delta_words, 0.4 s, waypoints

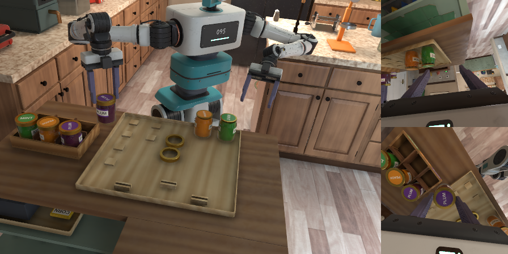R -259 567 1035, 1 100 -3, 83 0 56, 71. L 300 589 1126, -32 47 -82, 93 0 -36, 95. Base. Camera 1636, 4 54 84, 100 -8 0

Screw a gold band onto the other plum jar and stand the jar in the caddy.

R left 86 down 8 near 19 tipaway 1 tipleft 1 close 8 L right 0 B500500500
